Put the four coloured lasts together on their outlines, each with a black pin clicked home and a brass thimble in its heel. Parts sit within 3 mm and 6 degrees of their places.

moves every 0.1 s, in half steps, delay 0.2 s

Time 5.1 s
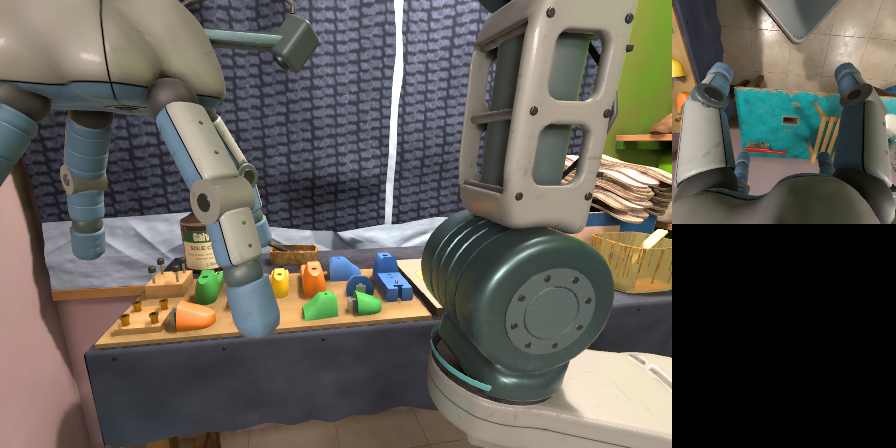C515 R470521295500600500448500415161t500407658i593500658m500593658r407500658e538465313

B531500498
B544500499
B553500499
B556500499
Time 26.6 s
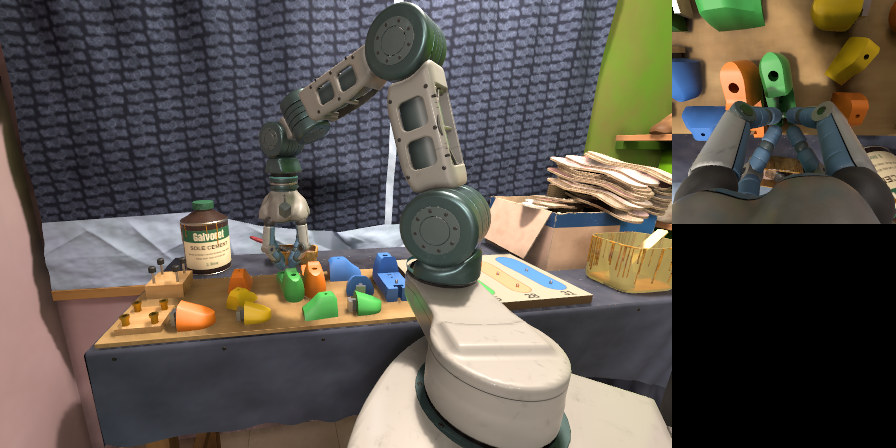C515 R472566412500600500418500557010t500486655i513500655m500515655r486500655e525469376

R500500500m500504503
Rt500498501i503500502
R500502500
R498504500
R498508500
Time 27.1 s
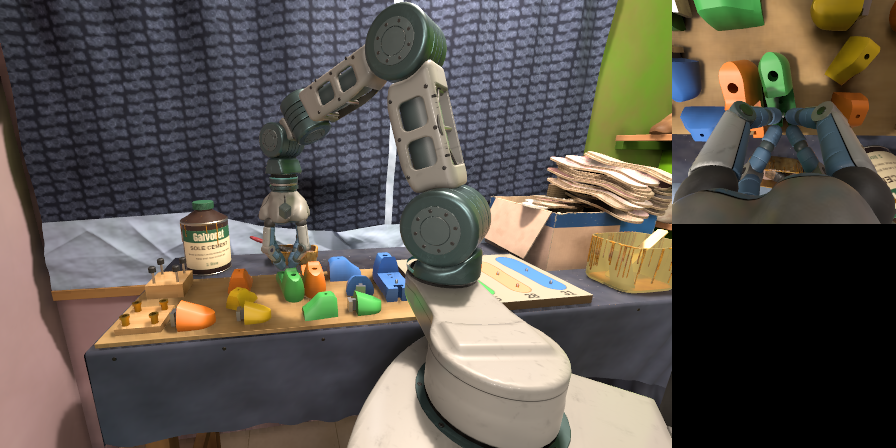C515 R472566412500600500418500557017t500482657i517500657m500518657r483500657e526469376

R500510500
R502510498
R500510500
R498512500
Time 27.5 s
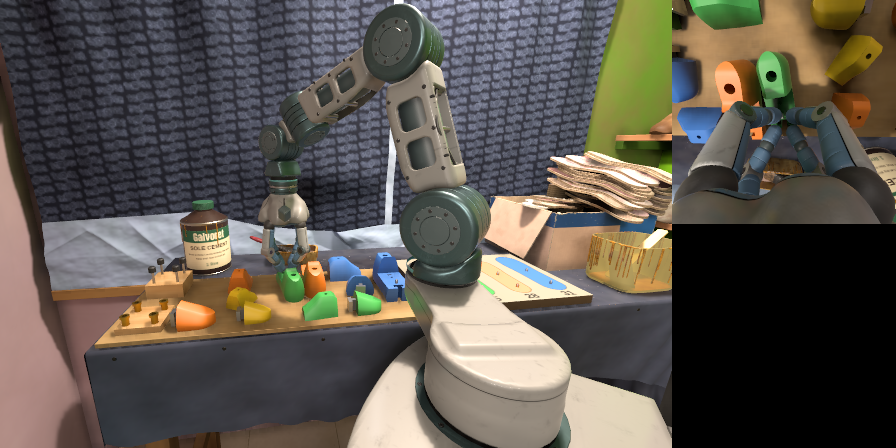C515 R472568412500600500418500557017t500482658i517500657m500518657r482500657e525469376

R500512500
R500512500
R500510500
R496510498
